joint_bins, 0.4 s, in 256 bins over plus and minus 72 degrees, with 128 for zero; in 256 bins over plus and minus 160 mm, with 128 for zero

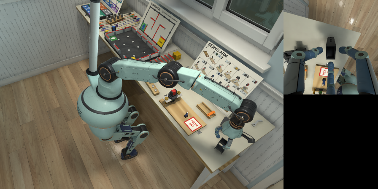R joints 58 58 36 10 81 130, 352 -582 852, 0 0 -100, -99 16 0, 49, tips 0 -32 146, 28 17 146, -29 16 146. Torso joints 145. Base. Camera -244 -832 1734, 29 60 -75, 91 -42 2

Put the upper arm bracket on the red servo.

128 128 130 128 126 128 89 128 128 128 128 128 128 128 128 128 128 128 128 128
